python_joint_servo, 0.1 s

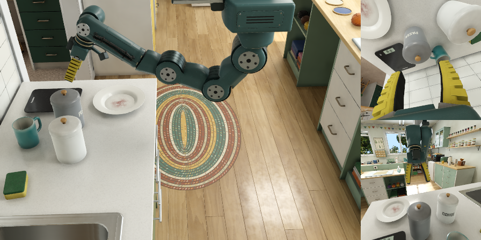R joints 11 36 59 28 3 -96 -5, 593 -164 252, 45 -3 -89, 9 100 1, 70. Torso joints 363. Base. Camera 233 1083 1002, -1 -79 -62, -100 3 -1
arm.servo_j([0.193, 0.636, 1.021, 0.490, 0.056, -1.684, -0.081])
arm.gripper.move(0.070)
torso.move(0.363)
base.move(0.000, 0.000, 0.000)

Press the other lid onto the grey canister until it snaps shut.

arm.servo_j([0.193, 0.609, 1.057, 0.508, 0.058, -1.719, -0.080])
